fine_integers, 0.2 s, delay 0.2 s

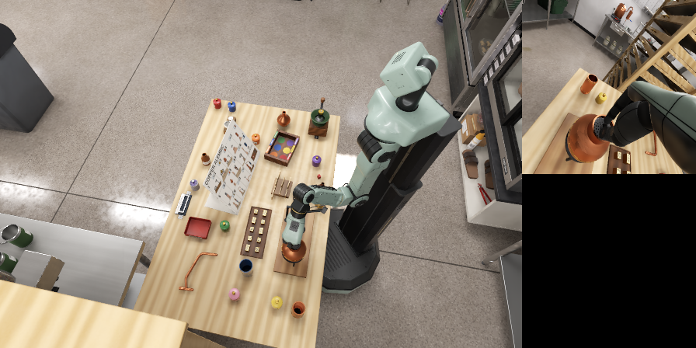R 427 66 221, 1 1 -100, 75 66 1, 3, tips 20 40 150, 21 70 151, 8 53 80, -13 51 71. Base. Camera 738 443 1634, -20 -46 -86, -89 45 -3
42743,6607,22133,12842,28622,148,286,1978,3971,14975,2134,7032,15109,820,5303,8027,-1344,5053,7121,0,0,0

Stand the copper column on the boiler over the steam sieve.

42776,6625,24596,12850,28625,150,752,1979,3728,14924,2131,7391,14994,820,5403,8447,-1343,4889,7690,1,0,4
